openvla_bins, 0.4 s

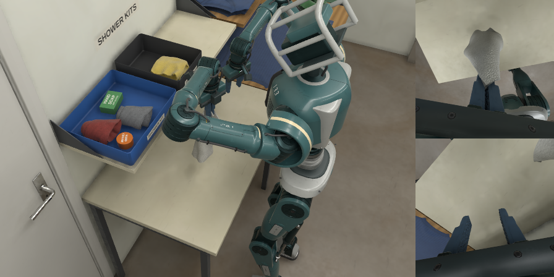R 102 -208 1737, -7 59 81, -78 47 -41, 48. L 8 -93 1550, 2 66 75, 76 -50 41, 3. Base. Camera 2255, -1 -65 -76

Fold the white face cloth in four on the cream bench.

127 137 132 131 94 101 110 126 134 129 127 109 107 10 128 128 128
